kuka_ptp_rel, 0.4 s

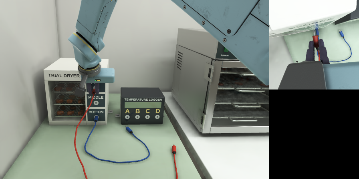R joints -36 52 -9 81 -24 29 39, 669 305 161, 46 -1 -89, -1 -100 1, 11. Torso joints 533. Camera -14 233 396, 94 -10 -32, -10 -99 4

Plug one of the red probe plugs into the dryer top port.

PTP_REL {A1 0.94, A2 0.46, A3 0.55, A4 -1.49, A5 -0.06, A6 0.98, A7 -1.20}
GRIP(0.2)
